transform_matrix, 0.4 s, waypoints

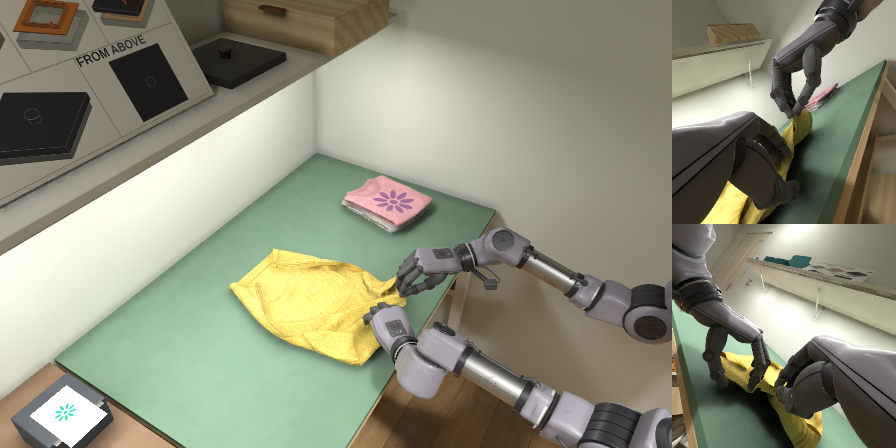R 686 -67 78, 45 38 -81, 62 52 59, 0, tips 16 47 121, 21 57 125, 5 56 124, -11 52 122, -29 54 110. L 689 10 27, 42 -39 -82, -61 55 -57, 32, tips 15 -24 124, 23 -71 125, 5 -72 125, -13 -70 122, -33 -71 109. Base. Camera 377 756 938, 41 -68 -61, -85 -52 1
right matrix: -0.646 0.618 0.449 0.686 0.764 0.522 0.380 -0.067 0.000 0.588 -0.809 0.078; gripper: 0.000; thumb: 0.016 0.047 0.121; index: 0.021 0.057 0.125; middle: 0.005 0.056 0.124; ring: -0.011 0.052 0.122; little: -0.029 0.054 0.110
left matrix: -0.676 -0.606 0.419 0.689 -0.737 0.555 -0.386 0.010 0.002 -0.570 -0.822 0.027; gripper: 0.032; thumb: 0.015 -0.024 0.124; index: 0.023 -0.071 0.125; middle: 0.005 -0.072 0.125; ring: -0.013 -0.070 0.122; little: -0.033 -0.071 0.109
base: 0.000 0.000 0.000

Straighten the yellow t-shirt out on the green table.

right matrix: -0.646 0.619 0.447 0.686 0.764 0.524 0.378 -0.067 0.000 0.585 -0.811 0.077; thumb: 0.019 0.065 0.111; index: 0.020 0.042 0.119; middle: 0.005 0.050 0.122; ring: -0.011 0.053 0.122; little: -0.030 0.054 0.110
left matrix: -0.669 -0.611 0.424 0.701 -0.744 0.549 -0.382 0.015 0.001 -0.571 -0.821 0.027; gripper: 0.000; thumb: 0.018 -0.052 0.115; index: 0.021 -0.056 0.121; middle: 0.005 -0.061 0.122; ring: -0.013 -0.063 0.122; little: -0.032 -0.065 0.109
